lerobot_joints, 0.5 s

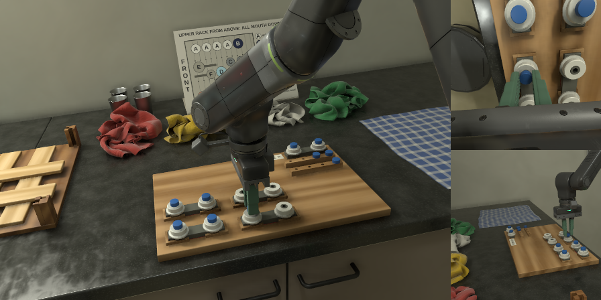R joints -43 46 80 0 54 120, 500 319 924, 0 0 -100, 97 22 0, 17. Torso joints 487. Base. Camera -99 319 1375, 88 6 -48, 3 -100 -8
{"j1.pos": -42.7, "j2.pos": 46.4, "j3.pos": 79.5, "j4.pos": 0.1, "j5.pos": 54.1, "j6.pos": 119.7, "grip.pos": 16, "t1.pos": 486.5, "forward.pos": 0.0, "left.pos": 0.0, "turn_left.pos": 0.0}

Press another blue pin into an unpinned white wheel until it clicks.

{"j1.pos": -42.8, "j2.pos": 47.3, "j3.pos": 79.7, "j4.pos": 0.1, "j5.pos": 53.0, "j6.pos": 119.8, "grip.pos": 0, "t1.pos": 486.1, "forward.pos": 0.0, "left.pos": 0.0, "turn_left.pos": 0.0}
